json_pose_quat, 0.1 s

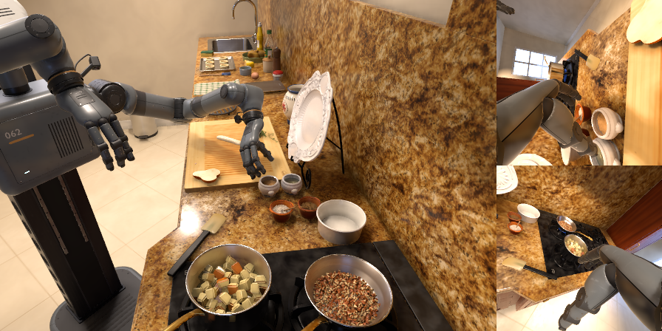R 438 20 304, 0 0 -100, 100 0 0, 96, tips 17 -13 122, 29 106 124, 6 107 125, -18 107 121. L 549 416 98, 56 9 -82, -17 99 0, 86, tips 17 4 124, 28 -98 125, 6 -98 125, -17 -98 121. Camera 1058 -253 640, -54 64 -54, 78 63 -4
{"right": {"position": [0.438, 0.020, 0.304], "rotation": [0.000, -0.707, -0.707, 0.000], "gripper": 0.096, "thumb": [0.017, -0.013, 0.122], "index": [0.029, 0.106, 0.124], "middle": [0.006, 0.107, 0.125], "ring": [-0.018, 0.107, 0.121]}, "left": {"position": [0.549, 0.416, 0.098], "rotation": [0.298, -0.080, 0.951, 0.024], "gripper": 0.086, "thumb": [0.017, 0.004, 0.124], "index": [0.028, -0.098, 0.125], "middle": [0.006, -0.098, 0.125], "ring": [-0.017, -0.098, 0.121]}}

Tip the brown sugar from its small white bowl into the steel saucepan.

{"left": {"position": [0.550, 0.418, 0.090], "rotation": [0.298, -0.080, 0.951, 0.025], "gripper": 0.082, "thumb": [0.017, 0.001, 0.124], "index": [0.028, -0.095, 0.125], "middle": [0.006, -0.097, 0.125], "ring": [-0.017, -0.097, 0.121]}}
